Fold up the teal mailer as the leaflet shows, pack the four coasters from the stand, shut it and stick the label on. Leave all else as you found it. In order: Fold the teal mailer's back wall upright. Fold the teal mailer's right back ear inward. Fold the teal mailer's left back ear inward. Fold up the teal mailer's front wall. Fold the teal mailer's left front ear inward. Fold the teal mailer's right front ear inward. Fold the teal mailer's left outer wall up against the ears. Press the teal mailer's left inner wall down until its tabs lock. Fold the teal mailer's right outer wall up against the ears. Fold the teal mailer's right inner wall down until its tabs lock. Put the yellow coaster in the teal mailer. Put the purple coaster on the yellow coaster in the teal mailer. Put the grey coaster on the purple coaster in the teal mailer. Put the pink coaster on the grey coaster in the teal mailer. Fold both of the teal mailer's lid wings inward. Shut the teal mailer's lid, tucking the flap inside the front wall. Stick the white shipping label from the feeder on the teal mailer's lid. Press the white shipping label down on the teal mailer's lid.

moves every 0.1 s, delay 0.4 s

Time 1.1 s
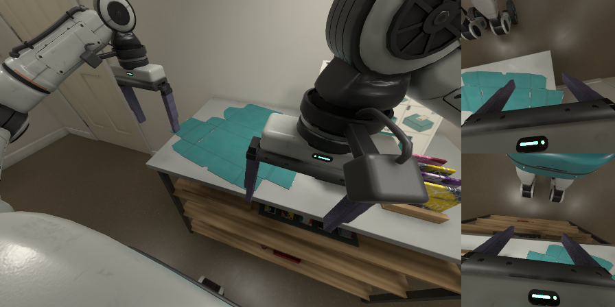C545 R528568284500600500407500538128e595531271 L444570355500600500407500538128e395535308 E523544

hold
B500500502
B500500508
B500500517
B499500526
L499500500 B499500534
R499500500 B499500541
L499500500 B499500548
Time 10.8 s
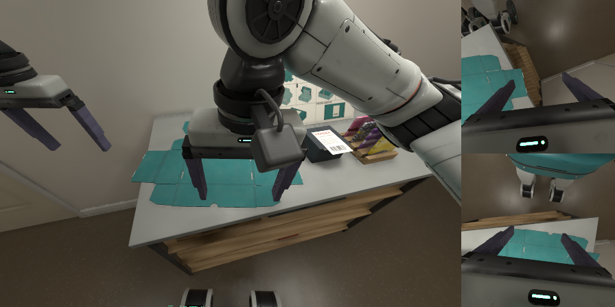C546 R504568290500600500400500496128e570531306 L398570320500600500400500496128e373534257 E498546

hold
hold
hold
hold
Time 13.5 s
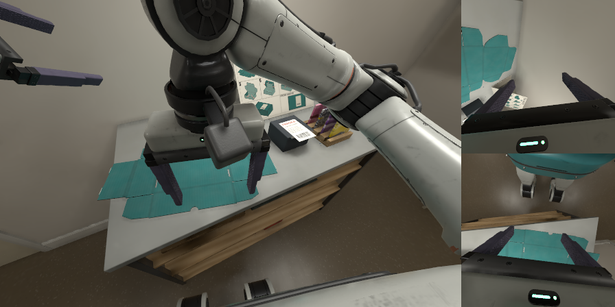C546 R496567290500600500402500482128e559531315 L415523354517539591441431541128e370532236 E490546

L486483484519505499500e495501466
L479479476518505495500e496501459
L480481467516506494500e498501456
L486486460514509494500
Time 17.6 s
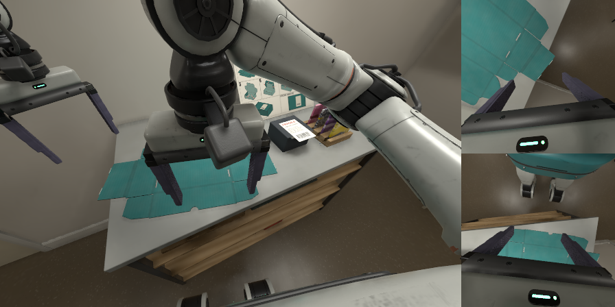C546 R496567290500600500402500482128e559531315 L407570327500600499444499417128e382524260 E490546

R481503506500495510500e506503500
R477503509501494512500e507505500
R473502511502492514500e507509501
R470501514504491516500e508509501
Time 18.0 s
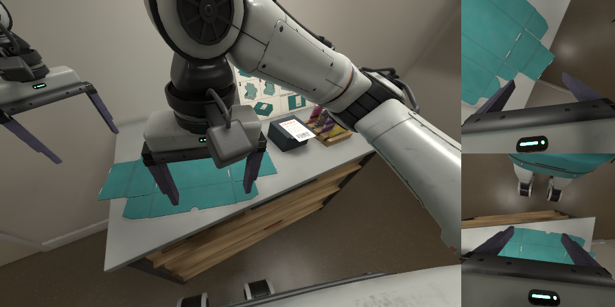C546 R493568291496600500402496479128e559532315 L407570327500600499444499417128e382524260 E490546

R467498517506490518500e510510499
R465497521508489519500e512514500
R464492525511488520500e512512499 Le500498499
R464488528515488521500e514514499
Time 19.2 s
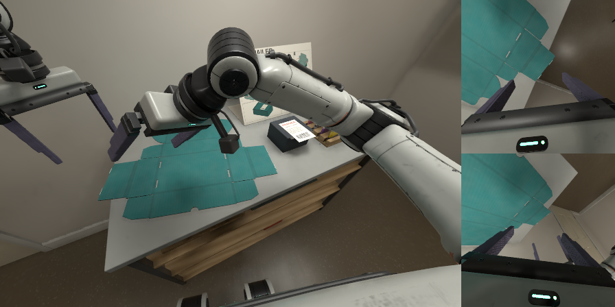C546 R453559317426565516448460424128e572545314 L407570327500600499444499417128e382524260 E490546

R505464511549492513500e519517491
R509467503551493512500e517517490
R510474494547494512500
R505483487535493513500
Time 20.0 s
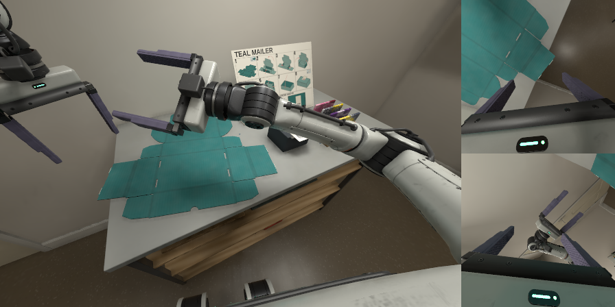C546 R450530332403490524476561424128e587559308 L407570327500600499444499417128e382524260 E490546

R497515447525477501500e488493506
R504504441550480505500e489480510
R511506441565481509500
R517517448569480511500
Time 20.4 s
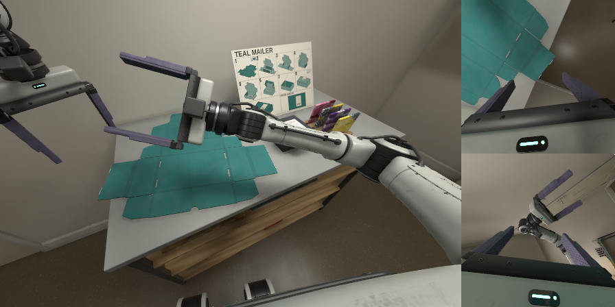C546 R447533320404474497484567428128e585562307 L407570327500600499444499417128e382524260 E490546

R522530461567478510500
R526539477562476508500
R529543491558474505500
R532543506553474501500
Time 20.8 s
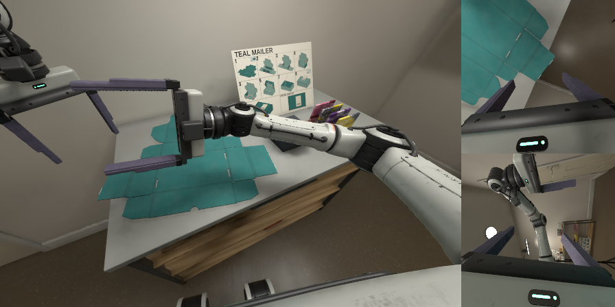C546 R448538296413486453494598481128e580555311 L407570327500600499444499417128e382524260 E490546

R534540519548474498500
R535535529544475495500
R535527535539476493500e491477501
R535519539534478491500e492481500
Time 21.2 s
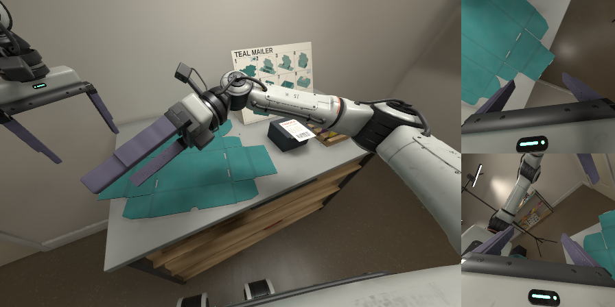C546 R459554285433533433472572563128e577543314 L407570327500600499444499417128e382524260 E490546

R534512541530480490500e493479499
R533505540526482489500e496480498
R530498537522485489500e496482498
R527495532519488489500e496485498
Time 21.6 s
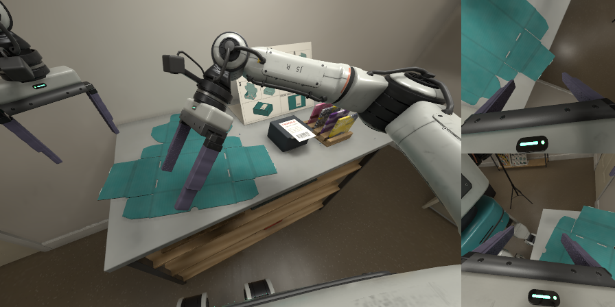C546 R474569297459577450445524580128e574532314 L407570327500600499444499417128e382524260 E490546

R523493528516490490500e496487498
R519492523512492491500e497489498
R516492518509494492500e498491498
R512494513507496494500e498494499
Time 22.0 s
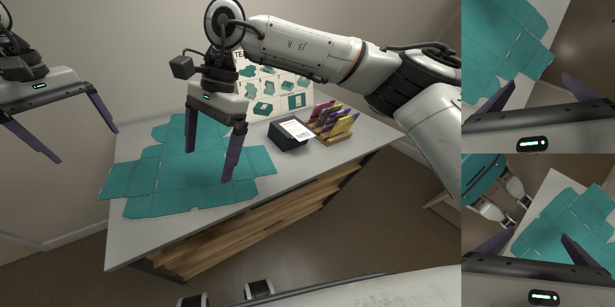C546 R489572314483596477426503568128e572524314 L407570327500600499444499417128e382524260 E490546

R507496508504498496500
hold
R500500501501500500500
hold
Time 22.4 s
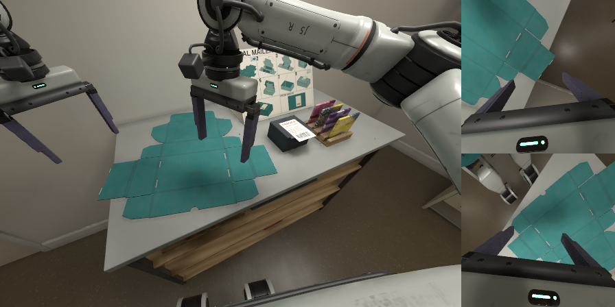C546 R498568325497600495419501558128e571519313 L407570327500600499444499417128e382524260 E490546

hold
R500502503500502500500 L502501502500498500500
R502510518499511500500e499495499 L511508511500489500500
R504518536499522500500e496497500 L521516522499479500500
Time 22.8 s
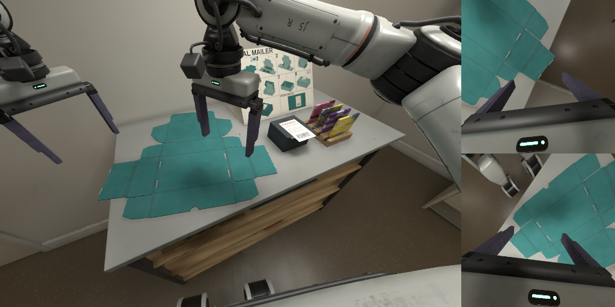C546 R499567327501600499417501556128e570518313 L407570327500600499444499417128e382524260 E490546

R505521545500527500500 L525520527499473500500
R505523545500527500500 L526519528500472501500
R505523544500527500500 L525519527500473501500
R505524544500527499500 L525520527501474500500
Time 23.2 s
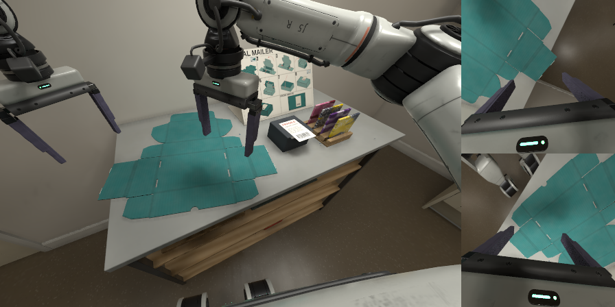C546 R500569330501600499422501562128e570517313 L409571329500600499450499414128e384524262 E490546

R504528540501525499500 L523525525501476500500
R503533533501520500500 L519531521501479500500
R502539520501512500500 L512537512501488500500
R500539508 L505537504501496500500
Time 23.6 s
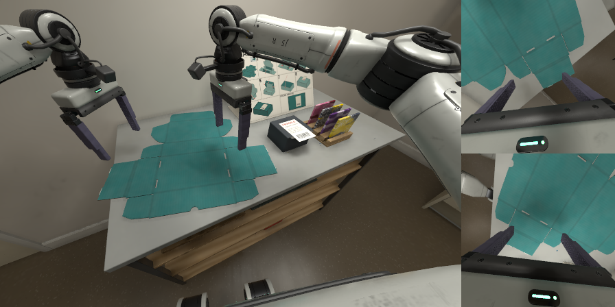C546 R502579350501600497453503588128e566521314 L420580341500600497489497401128e394526274 E490546

R499524501 L500523501
R500508500 L500508500
L500500500500500500500
hold
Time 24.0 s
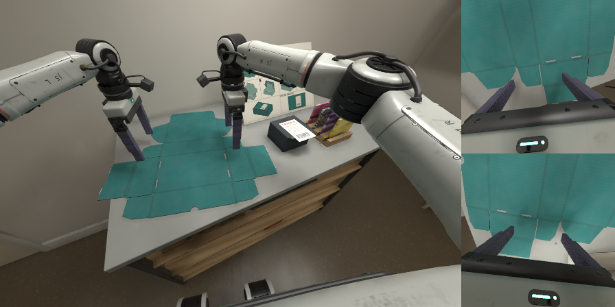C546 R503593363501600497481503598128e558528314 L428593349500600497518497402128e402532280 E490546

hold
R499508499 L500508499
R500516498 L500516498
R500519499 L500519499
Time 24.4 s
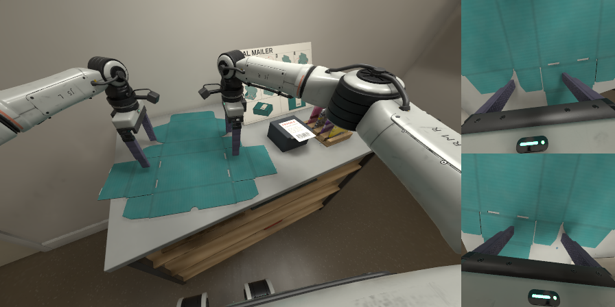C546 R503599364501600498481503598128e558531315 L429599350500600498519498402128e402535281 E490546

R500515500500500501496 L500516500500500500496
R500512500 L500512500
R500512500500500500496 L500512500500500500496
hold
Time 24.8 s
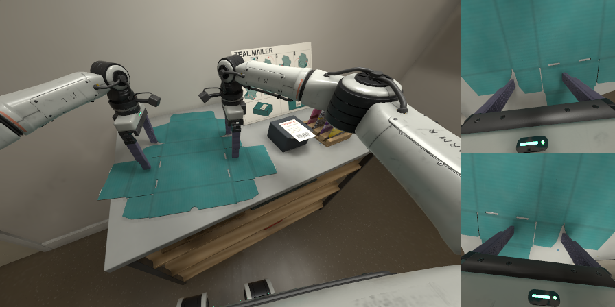C546 R503603363501600498481503598128e559533315 L429603349500600498519498402128e402536280 E490546

R499512500500500500496
L500512501500500500496
R499512500500500500496
L500512501500500500496
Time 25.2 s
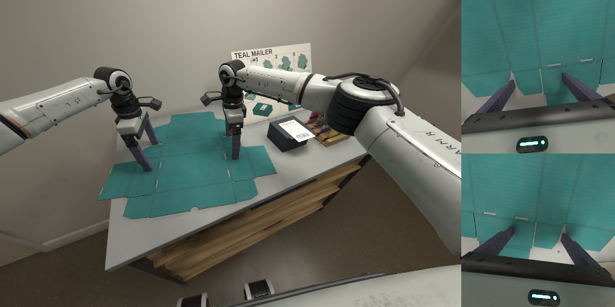C546 R503604364500600498481502598125e559534316 L428604350500600498519498402128e402537281 E490546

R499512500500500500496
hold
L500512501500500500496
hold
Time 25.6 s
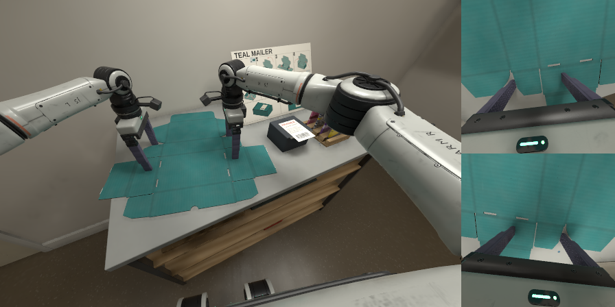C546 R503604364500600498481502598122e559534316 L428604350500600498519498402123e402537281 E490546

R500512500500500500506 L500512500
L500512500500501500495
R500512500500500500506
hold
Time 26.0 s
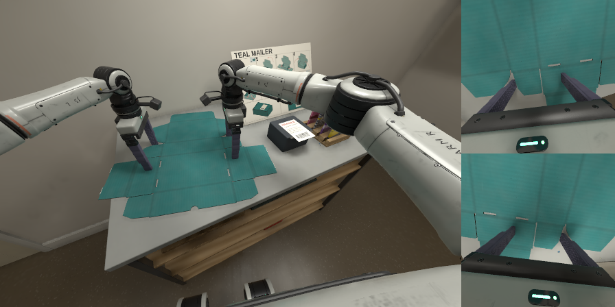C546 R503604364500600498481502598121e559534316 L428604350500600498519498402120e402537282 E490546

R500513500500500500506
hold
hold
R500512499
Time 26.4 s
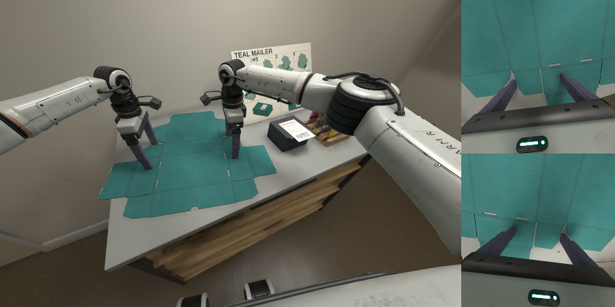C546 R503604364500600498481502598120e558534316 L428604350500600498519498402118e402537282 E490546

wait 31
R500511499503500500500 L500511498503501501500
R500510498506500501506 L500510497506501501496
R500508497510500501500 L500508497509501502500
R501507497512500502500 L500507497512501502500
R500507497512500502506 L501506496512501502500
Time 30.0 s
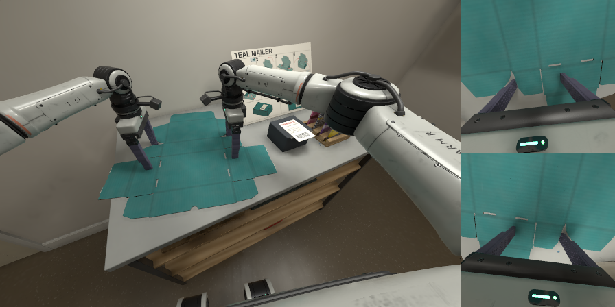C546 R503604364500600498481502598120e559534316 L428604350501600498519498402118e402537281 E490546

R500507497511500502506 L501507496511501502500
R500507497511500502506 L501507496510501502496
R501507496511500502506 L501507496510501502500
R501507496510500502506 L500507496510501502496
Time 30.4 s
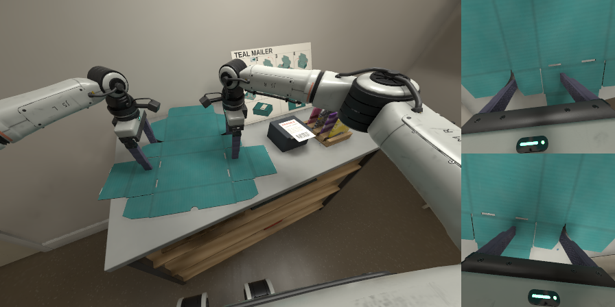C546 R503602364498600509481491598119e566532316 L429602350498600509519509402117e396537277 E490546

R501508497508500501511 L500508496508501502513
R500511500503500500500 L500510499502501501500
R500514503496500499500 L499514503496501500500
R500518504491500498500 L499519501489501499500
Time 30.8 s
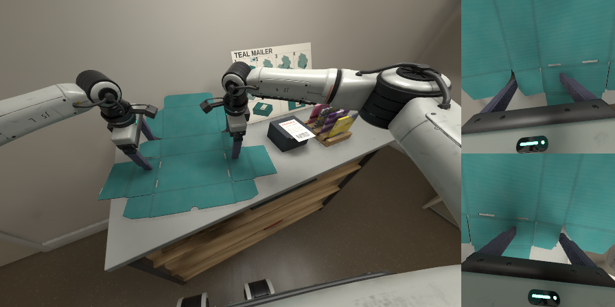C546 R503600363495597524482476595116e574530315 L429600349495597524519525405114e389536271 E490546

R500520505488500497500 L499522500486500498500
R500523501483500496500 L498523501483500497500
R501523501482500496500 L499523500481500497500
R500519501489500497500 L499519500488500499500
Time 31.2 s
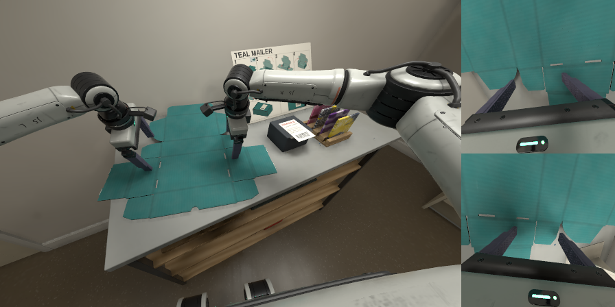C546 R503599363494596526482473595114e575529315 L429599350495596528518529406126e388536270 E490546

hold
R500513501501500500500
hold
hold
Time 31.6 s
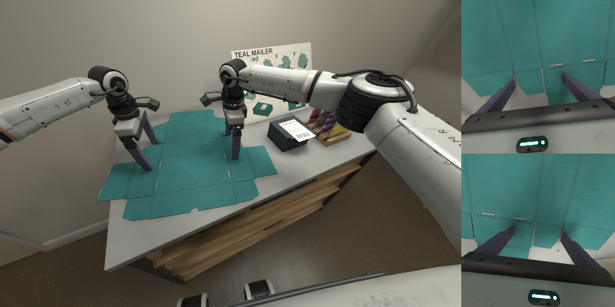C546 R503604363499600499481501598127e560533315 L429603350501600500519500402127e400537280 E490546

R501512499 L499512499
R501512498500500500496 L500512498500500500496
R501512497 L500512497
hold
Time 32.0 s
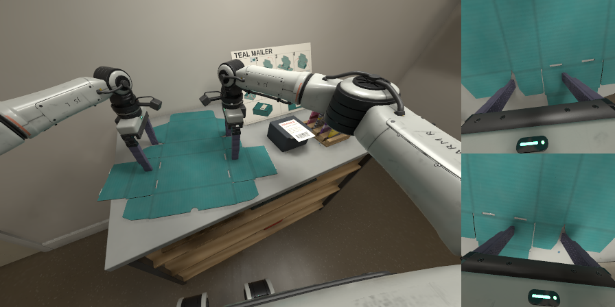C546 R503604364500600498481502598127e558534316 L429604350500600498519498402127e402537281 E490546

L500512498500500500496
R501512499500500500496 L500512499500500500496
hold
R501512499500500500496 L499512500500500500496
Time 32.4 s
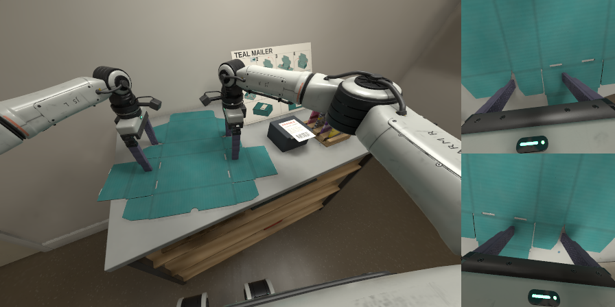C546 R503604363500600498481502598127e559534316 L429604349501600498519498402125e402537281 E490546

hold
R501512499500500499496 L499512499500500501496
hold
hold
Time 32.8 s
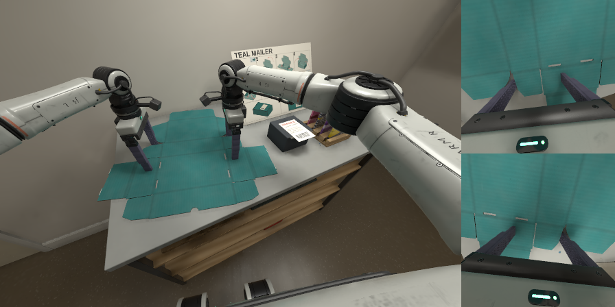C546 R503604363500600498481502598120e560534316 L429604349501600498519498402120e401537281 E490546

hold
R501512500500500500506 L499512499500500500506
hold
R501512499500500500506
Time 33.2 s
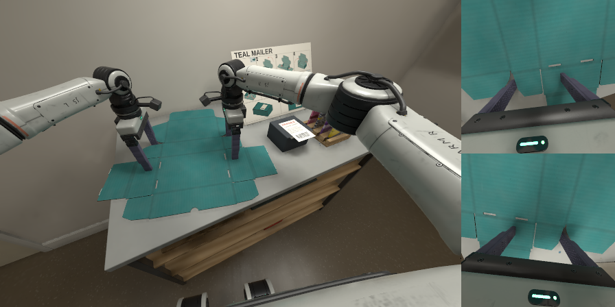C546 R503604363500600498481502598119e559534316 L429604349500600498519498402118e401537281 E490546

hold
R501512499500500499506
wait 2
R501512499500500500506
hold
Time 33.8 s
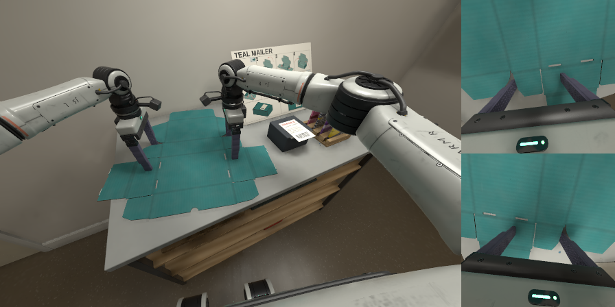C546 R503604363500600498481502598118e559534316 L429604349501600498519498402118e401537281 E490546

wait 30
R501511498503500500500 L500511498503500501500
R502510497507500501500 L500510497507500502506
R502509497509500501500 L500508497509500502500
R502509497509500501506 L500508497509500502500
R501508497509500501506 L500508497509500502506
